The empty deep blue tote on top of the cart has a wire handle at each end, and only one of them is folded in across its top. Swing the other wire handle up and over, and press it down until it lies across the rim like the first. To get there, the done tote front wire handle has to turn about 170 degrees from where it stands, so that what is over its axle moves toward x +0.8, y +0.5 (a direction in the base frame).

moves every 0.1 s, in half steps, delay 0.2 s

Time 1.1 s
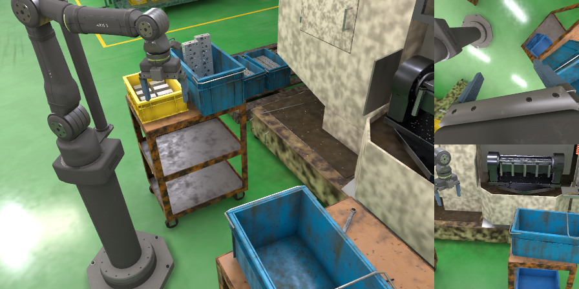C537 R450636485500600500598500481110

hold
R505502497500502500500
R516508490498504499497
R536516479495508495500
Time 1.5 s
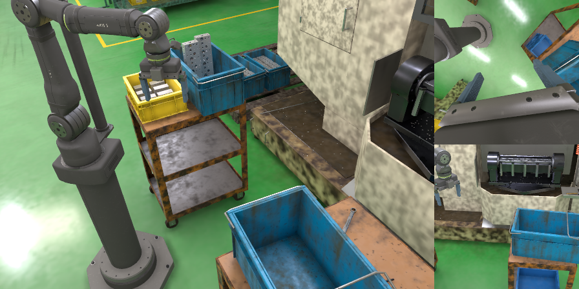C537 R450636485500600500598500481110

R558526468494514491491
R574534456491518490500
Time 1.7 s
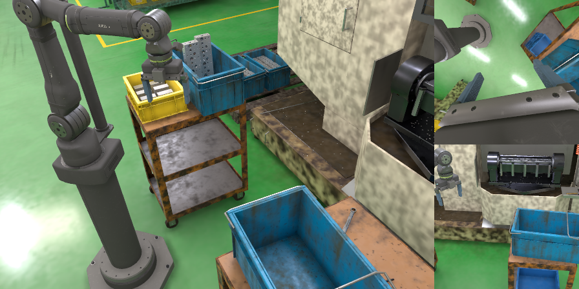C537 R454638483502600498598498478110

R583538450489522486489
R584540448488524484500
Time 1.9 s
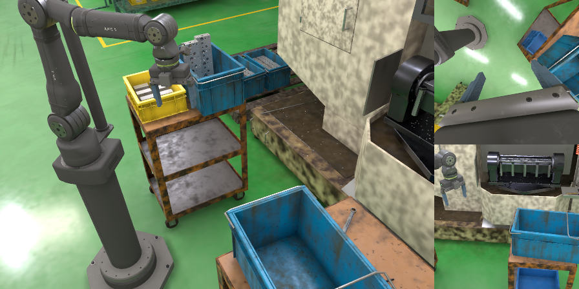C537 R462641479505600495596494472101

R586542445488526484488
R586544445486526485500
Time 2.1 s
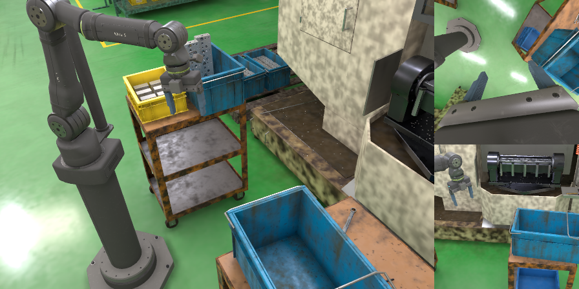C537 R471646473510599490592487464090

R585546443486526483488
R583546444486528483500
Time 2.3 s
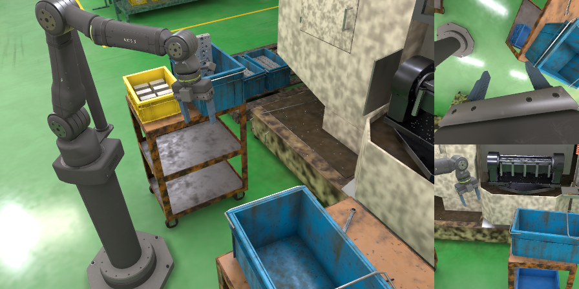C537 R480650467514598485588481456078

R577546443486530483492
R569546445483528481500
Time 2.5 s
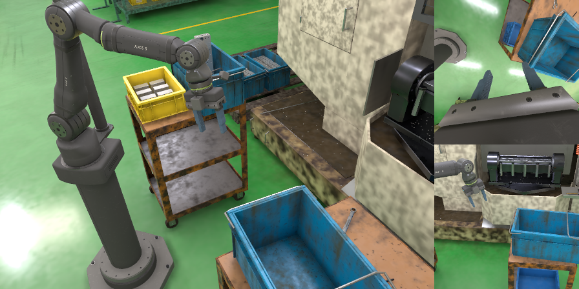C537 R489656461517596478581473448066

R565546446483528481500
R558544450486528483500
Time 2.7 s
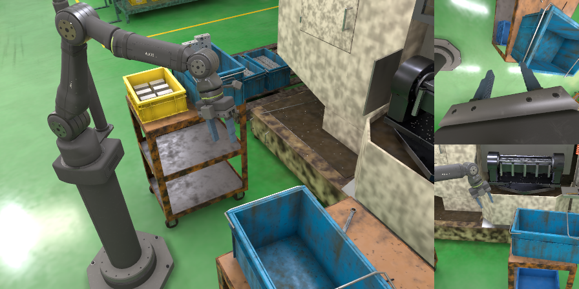C537 R497661455521593471573465441058

R554544449486530483500
R546542450483530481500
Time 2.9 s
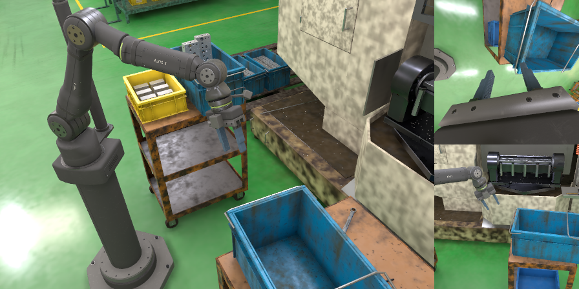C537 R504666450523590464564458436058

R541544454483528481497
R533540457486528483500
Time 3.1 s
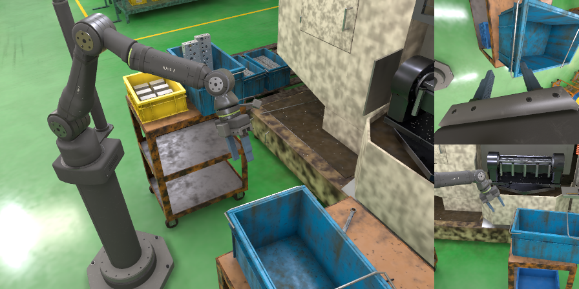C537 R509671444524587456553450432058

R529542458486528483497
R519532467488524484500
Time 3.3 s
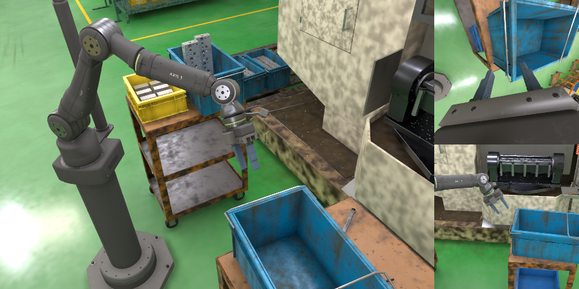C537 R512675439524583449543444429055

R509522477491516490500
R505512487495510495500
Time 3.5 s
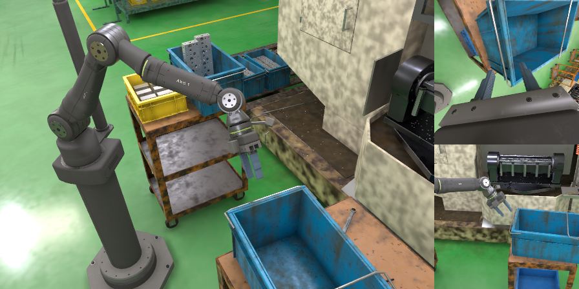C537 R515679435524579443533438428055

R503504495
hold
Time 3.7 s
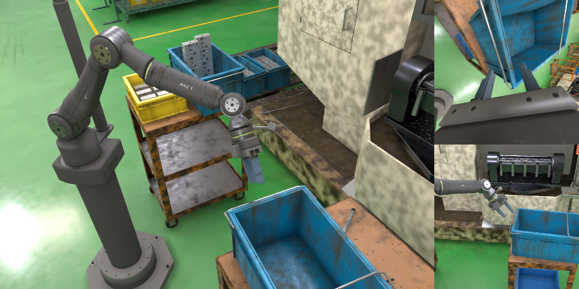C537 R515680434523577441528436428055

hold
R501512494
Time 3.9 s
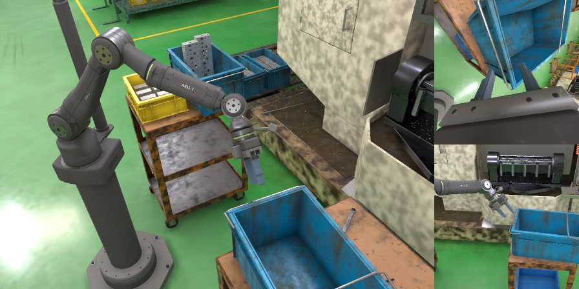C537 R516680434523577440528436428055

R505522485
R509532475
R510538471
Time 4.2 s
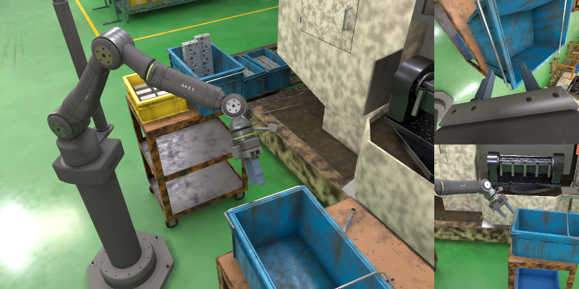C537 R516682433523577441528436428055

R511540469
R510536471
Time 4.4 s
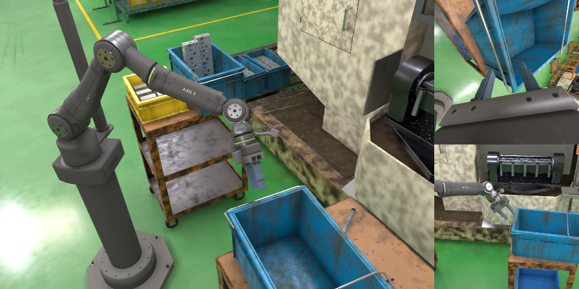C537 R517686430523577441528436428055

R507526478
R507512484
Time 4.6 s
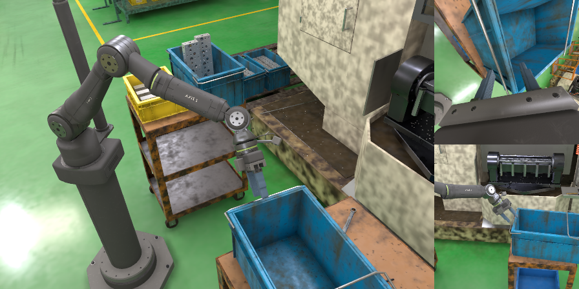C537 R518690427523577441528436428055

R504492491
R501476498500500498497
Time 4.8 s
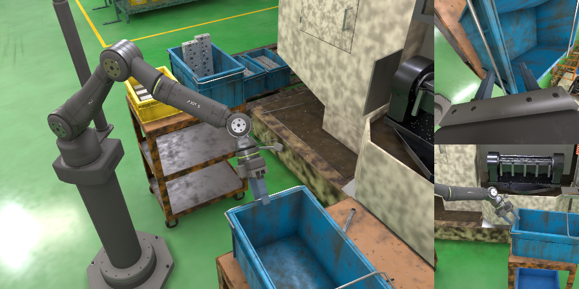C537 R519692425523577441528436428055

R500462500
R503454495501496496500
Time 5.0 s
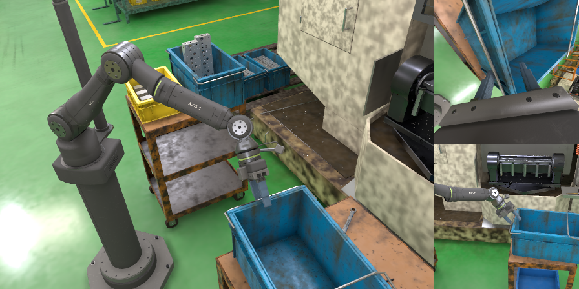C537 R519691424523577441528436428055

R507446486506492492500
R511442475512490489500
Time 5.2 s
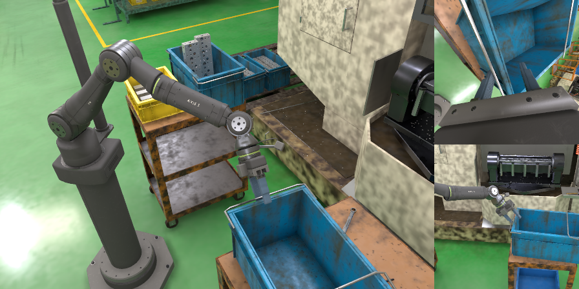C537 R519687424524577441528436428055

R516452461521488491464
R519466450525488492500
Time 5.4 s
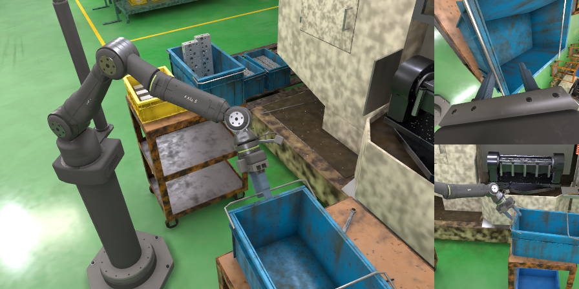C537 R520681422529578444528437427052

R522484446525490492500
R521496450519492494484
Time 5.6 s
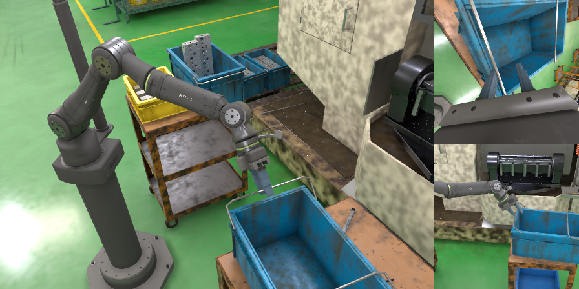C537 R522676418533581452530443424020

R518506455514494497500
R514510462508496498500
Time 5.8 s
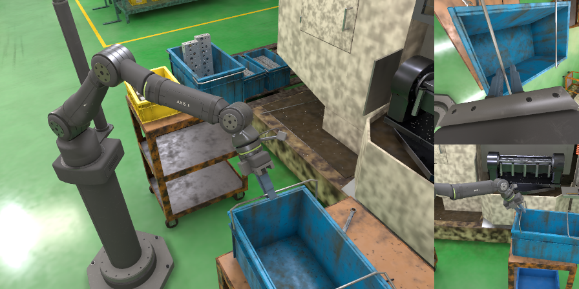C537 R524675412537584461531449420006

R513516468503498497500
R510520471
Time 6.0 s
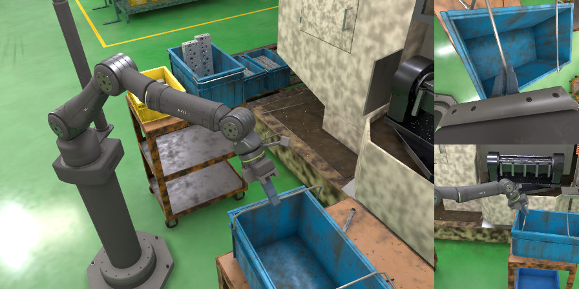C537 R526675407538586465532453418005

R510524473500500500500
R509528475
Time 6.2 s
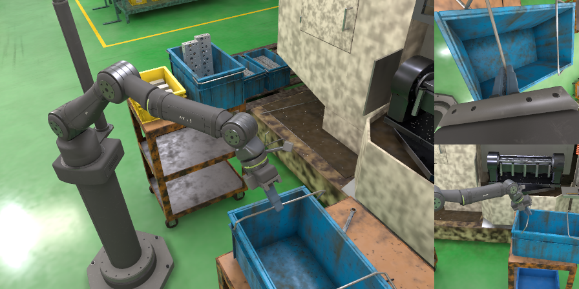C537 R527677404540586467532453418005

R509534475
R507536478
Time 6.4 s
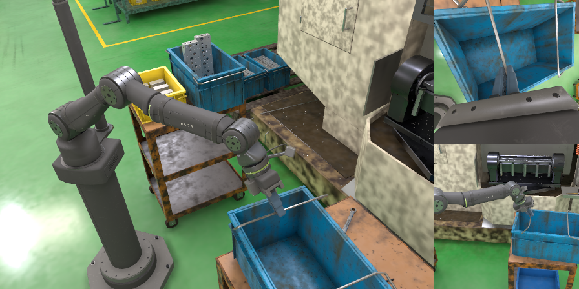C537 R529679401539586467532453418005

R506540480
R505538487
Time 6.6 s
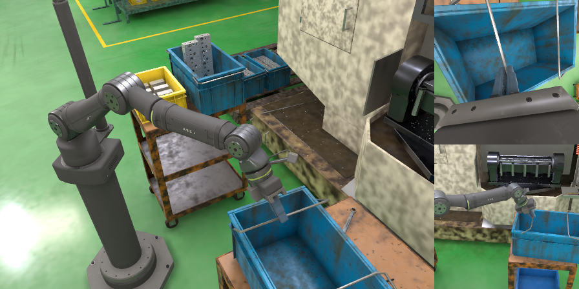C537 R530682399540586467532453418005

R502534491
R501524498
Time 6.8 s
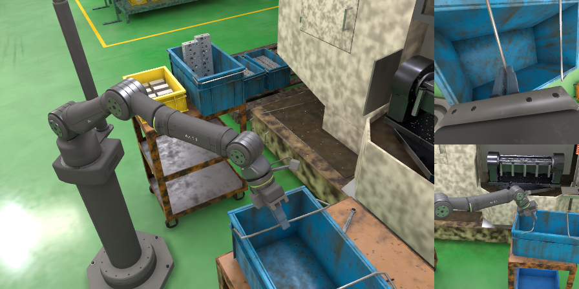C537 R530686397540586467532453418005

R500516500
hold
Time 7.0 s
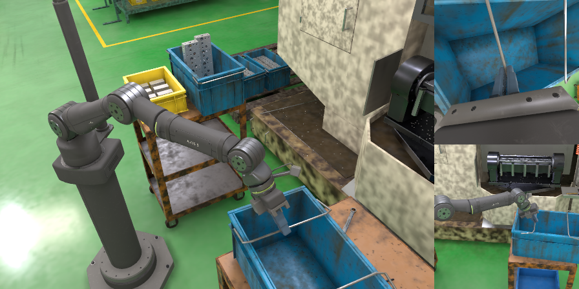C537 R531688396540585466532453418005

hold
R500516500500502502519
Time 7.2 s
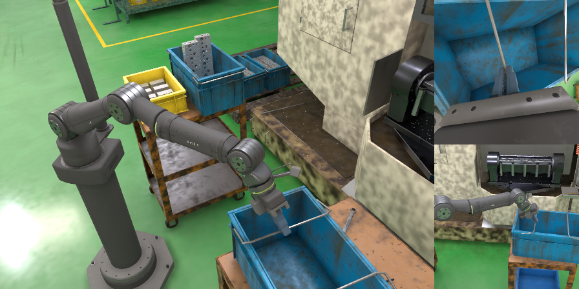C537 R531688396540585466532453418005

hold
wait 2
R500500500500500500500
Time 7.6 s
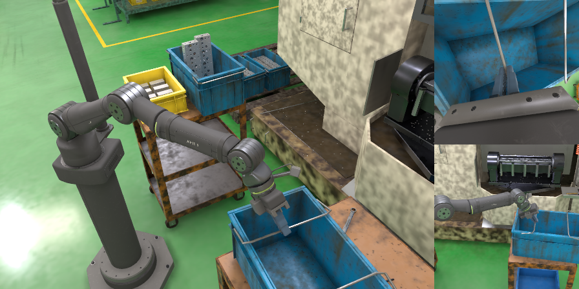C537 R531690396539586466532453418023

hold
R497496503500500500508
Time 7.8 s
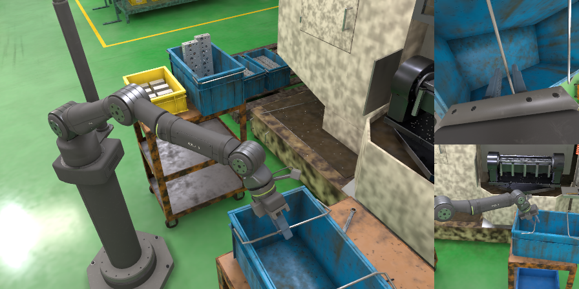C537 R531690396539586466532453418024

R494486508
R488470511500500500532
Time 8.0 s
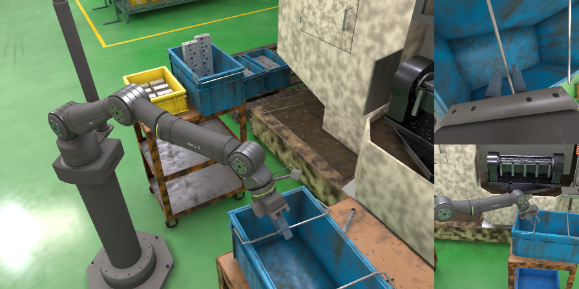C537 R531691396539586466532453418032

R479454517
R472438523500500500540
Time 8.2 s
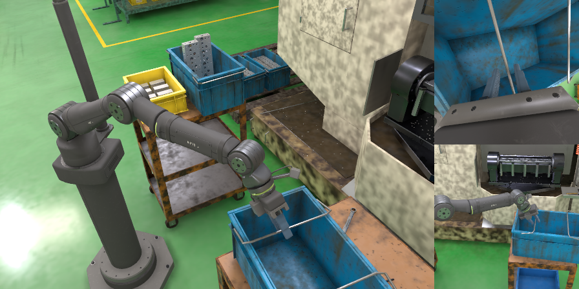C537 R530689397539586466532453418042

R467428528500500500540
R467428528500500500524
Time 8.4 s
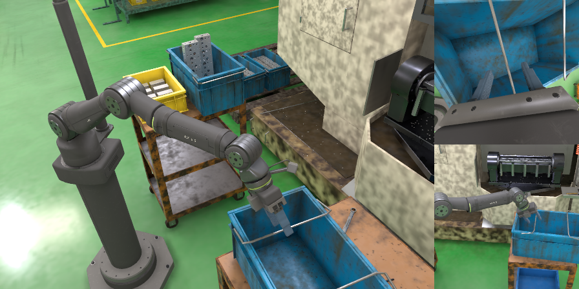C537 R527683399539586466532453418074

R467430526
R475448518
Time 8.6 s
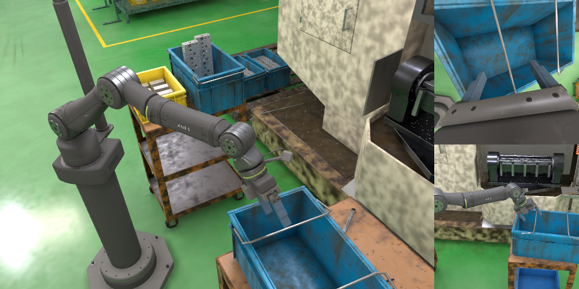C537 R524675402539585466532453418109

R484466512
R491484506
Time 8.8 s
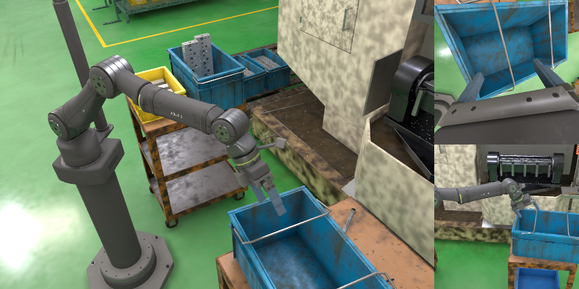C537 R520668404540585466532453418109

hold
R500498500
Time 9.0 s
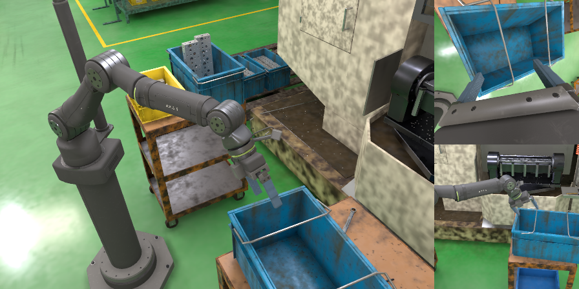C537 R519665405539586466532453418109

hold
hold
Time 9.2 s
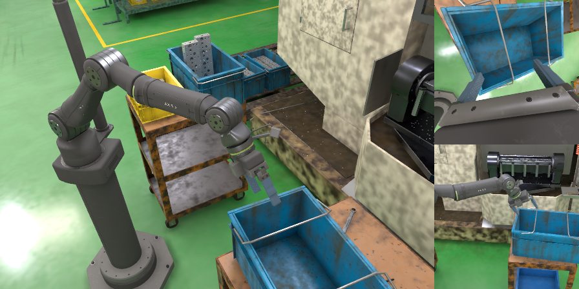C537 R519665406539586466532453418109

hold
hold
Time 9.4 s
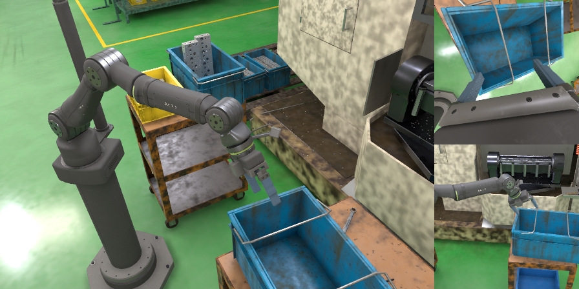C537 R519664406539586466532453418109

hold
hold
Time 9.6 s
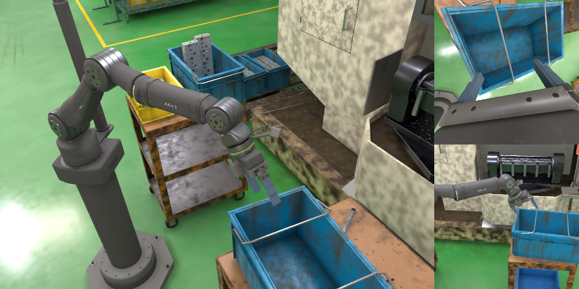C537 R519665406539586466532453418109

hold
hold
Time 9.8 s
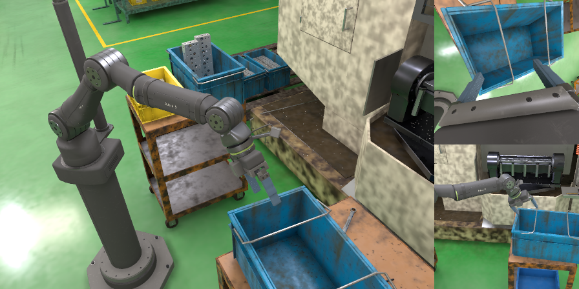C537 R519665406539586466532453418109

hold
hold
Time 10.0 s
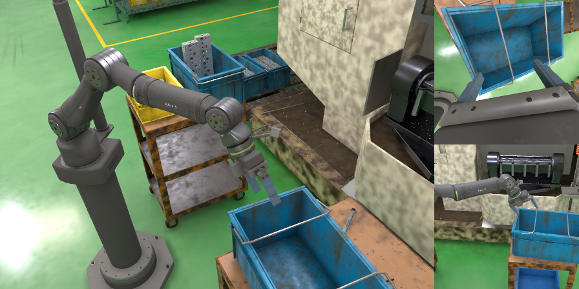C537 R519665406539586466532453418109

done
